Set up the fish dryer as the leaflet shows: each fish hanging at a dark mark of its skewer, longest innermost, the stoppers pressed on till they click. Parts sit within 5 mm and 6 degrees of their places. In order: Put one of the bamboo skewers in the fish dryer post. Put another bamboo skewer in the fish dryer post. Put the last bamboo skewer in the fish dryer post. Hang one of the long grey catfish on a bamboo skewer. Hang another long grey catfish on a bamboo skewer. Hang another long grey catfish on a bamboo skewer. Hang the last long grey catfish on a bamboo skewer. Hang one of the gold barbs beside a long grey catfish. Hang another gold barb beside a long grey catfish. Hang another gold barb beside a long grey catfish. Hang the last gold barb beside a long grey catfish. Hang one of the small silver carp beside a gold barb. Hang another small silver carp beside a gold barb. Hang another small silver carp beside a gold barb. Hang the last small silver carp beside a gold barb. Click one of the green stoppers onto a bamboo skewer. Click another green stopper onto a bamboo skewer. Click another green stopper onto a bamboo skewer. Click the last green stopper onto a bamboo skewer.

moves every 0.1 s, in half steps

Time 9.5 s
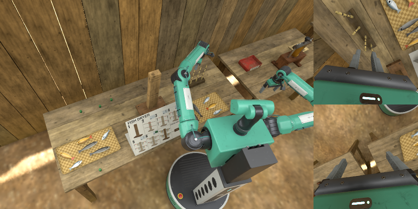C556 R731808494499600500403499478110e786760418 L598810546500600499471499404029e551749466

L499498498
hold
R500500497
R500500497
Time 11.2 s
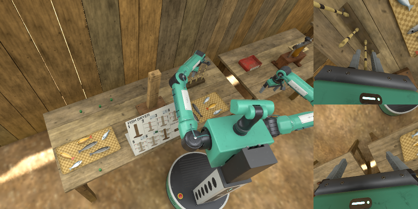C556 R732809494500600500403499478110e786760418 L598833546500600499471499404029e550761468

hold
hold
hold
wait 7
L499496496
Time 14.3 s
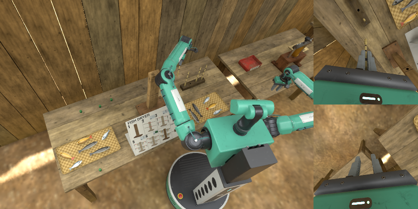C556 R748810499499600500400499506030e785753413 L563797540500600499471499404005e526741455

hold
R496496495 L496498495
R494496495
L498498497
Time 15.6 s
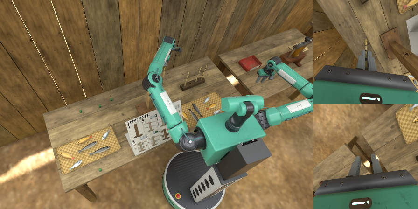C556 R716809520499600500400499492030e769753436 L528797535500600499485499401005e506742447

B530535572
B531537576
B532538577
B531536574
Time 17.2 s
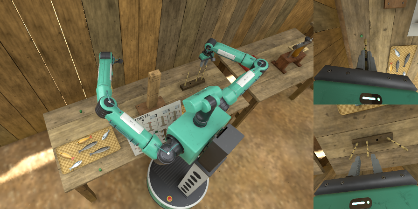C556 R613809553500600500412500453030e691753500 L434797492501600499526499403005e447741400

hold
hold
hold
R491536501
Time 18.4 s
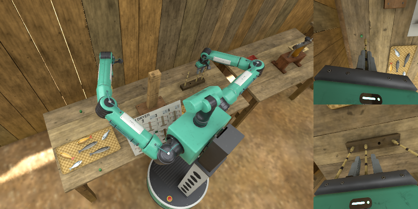C556 R611832554499600500412500452030e689759504 L435797492501600499526499403005e447741400

R500496497500500500470
hold
hold
R500498497
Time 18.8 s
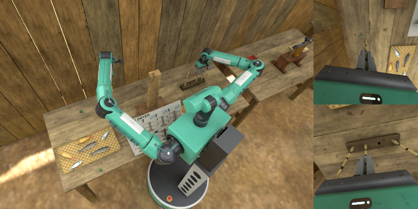C556 R611832554499600500412499452005e689759504 L435797492501600499526499403005e447741400

hold
hold
R500476497
R500454497
R500442497
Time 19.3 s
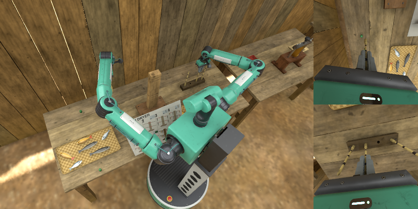C556 R611827554499600500412499452005e689758503 L435797492501600499526499403005e447741400

R498444497498502501500 L501498494502500499500
R483448500494506512500 L511494487506506488500
R466456505488512524500 L521488477514512475500
R458460503482514530500 L524484472519514469500
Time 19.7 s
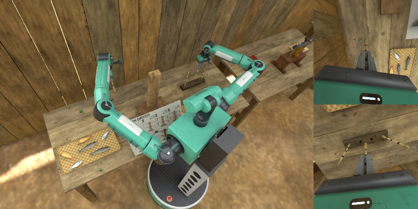C556 R607817555488599494410487458005e689759504 L438795490512599505521503402005e444742395

R453458500481516531500 L525484470519514469500
R452458495478516531500 L528484470521514467500
R451458491478516531500 L528482470522514469500
R452460485478514531500 L526482471522514469500
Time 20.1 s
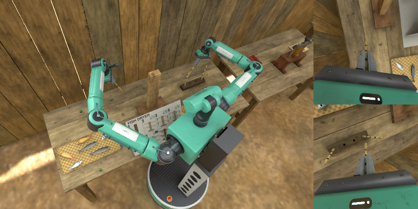C556 R596809554466592481412462472005e688765506 L443792484534592518512514402005e437748383

R453460480477514529500 L526480471523514471500
R452460475477514529500 L526482468525514470500
R452460471474514529500 L526480468525512470500e479534451
R452458465474514529500 L526480468525512470500
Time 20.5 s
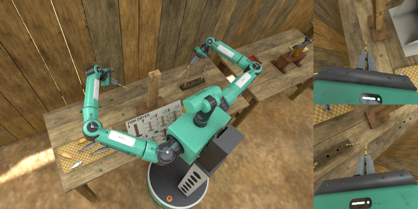C556 R586801549446578470420441490005e688766506 L449788479555579529508529405005e431755372

R453458463474512529500 L525478470526512471500
R455458459473512527500 L524480468527510473500
R455460456471510528500 L524478468527510473500
R456458450471510528500 L524478468529510472500
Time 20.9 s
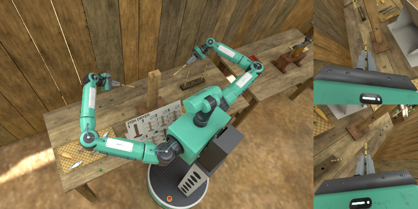C556 R578793542431562462431428507005e689764505 L453785473569562537508544410005e428764362

R458458446470510527500 L524478468529508472500
R460458442470508527500 L524478468530508473500
R462458441470506527500 L524476468530508473500
R464458437469506525500 L522476469530506473500e499542461
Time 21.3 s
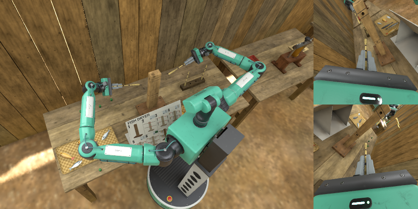C556 R569785531419539456447420528005e691761502 L458780467581539543513560421005e427774353

R466458436469504525500 L521476467530504473500
R469456431469504525500 L521476465530504473500
R473458428469502525500 L520478466530504473500
R478460432472502523500 L518478470528502477500
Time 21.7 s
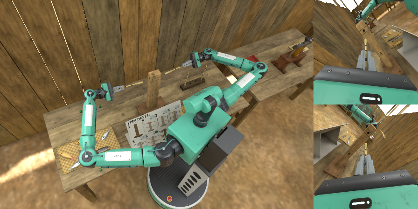C556 R562776516413510453464421550005e693759500 L463775460588510547526573437005e427784344

R483466443477500519500 L516482474523500481500
R492480466487500512500 L510488483513500488500
R498492487
R502498499498500501500
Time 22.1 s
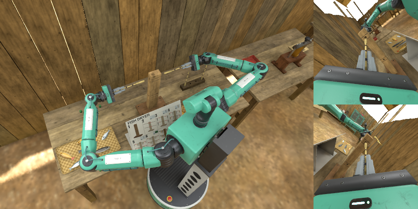C556 R560772510412500452470423556005e694760499 L465773458588500547531576443005e428789341

hold
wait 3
R502500499 L502498499
L503500500
R502500499
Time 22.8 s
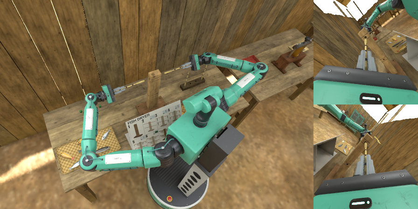C556 R561772510412500452470423557005e694760499 L465773458588500547531576443005e428789341

hold
hold
R481500487 L518496507502502499500
R463500480 L535496517
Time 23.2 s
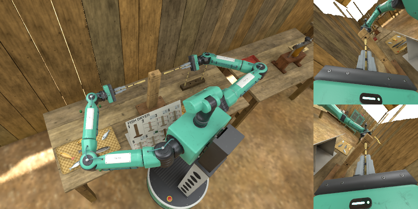C556 R558773509412500452470423556005e693761500 L467773459589499547531576443005e428789342

R463502480 L539496519e498496521
R473500483 L529498513
R481498484 L522496506
R482496486 L518498504
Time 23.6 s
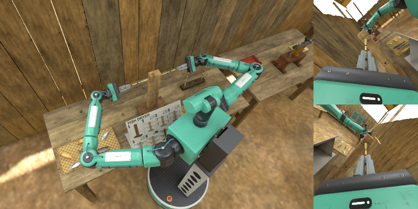C556 R552773506412500452470423557005e690767504 L473773463588499547531576443005e428789345

R483498487 L518498507
R485498489 L519500506
R490498493 L512498503
hold
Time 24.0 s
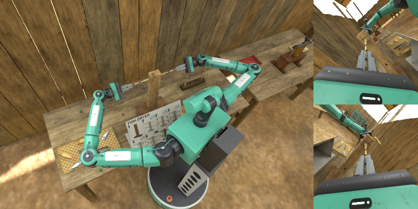C556 R549773505412500452470423557005e688770506 L476773464588499547531576443005e428789347

L500498497
hold
R499498496 L503498498
R487498489 L516498505
R474498482 L528498512
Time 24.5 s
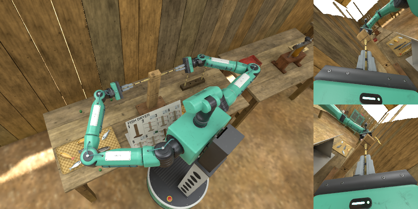C556 R548773503412500452470423557005e687771507 L478773465588500547531576443005e428789347

R473498483 L527498513
R482498489500500500521 L520498507500502500521
R492498493 L511498502
hold
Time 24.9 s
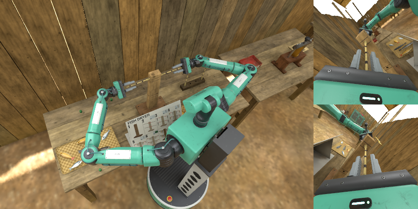C556 R544773502412500452469423557026e684776510 L481773467589500546530576443026e428789350

hold
R504498499 L496498495
R521498509 L481498487
R541500519 L461498477
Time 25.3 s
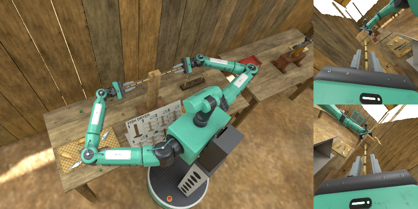C556 R547773503412500452470423557026e685774509 L478773466589500546530576442026e428789349

R558498525 L445498466e500496473
R563498528 L438498463e500494470
R564498530 L436500463e500492473
R561500532502500499500 L438500466498500501500
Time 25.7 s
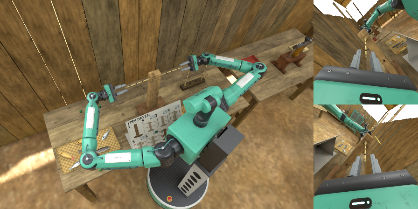C556 R559773510412500453470423557026e692761501 L466773459589500546530576443026e428788343

R538510532504500495500 L449498478488500504500
R514520532509500491500 L464496492478500507500
R491530531513498491500 L474496504468498511500
R478532531515498489504 L475496513464496512504
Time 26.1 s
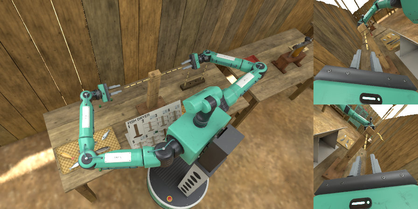C556 R561778517413508452465421551026e693760500 L458773458588513546527567430028e428783342

R467534526515500487500 L479490518462494513500
R461534521515500487500 L480486524462494513500
R453534517516500488500 L482484530462492513500
R445536516516500488500 L484484536462492513500e503440552
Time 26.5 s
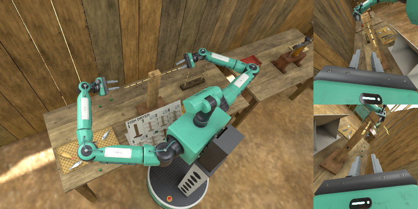C556 R552785522414521453458420542030e686773508 L453771464584532544526547416030e427773349

R438536510515498487500 L487482539464490512500
R436534507515498487500 L487478544465488513500
R434532504516498488500 L489476545465486513500
R432534502516500488500 L488476548466486515500
